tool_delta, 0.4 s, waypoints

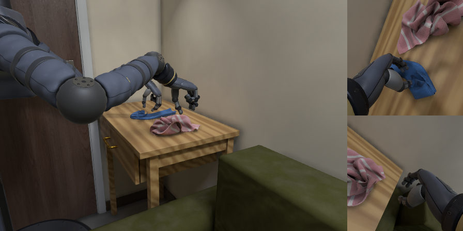R 47 211 824, 17 98 12, 82 -21 54, 35, tips 15 22 124, 24 72 125, 6 71 125, -10 40 66, -21 39 60. L -127 288 1155, -34 94 4, -93 -34 10, 32, tips 15 -23 125, 24 -70 126, 7 -71 125, -10 -40 66, -21 -39 60. Base. Camera 1144, 0 28 96, 100 0 0

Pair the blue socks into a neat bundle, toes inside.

R500500500500500500501t500500500i500499500m500499500r500500499l500500500 L479486466507505479505t500503500i500497500m500497500l500500499 B500500500
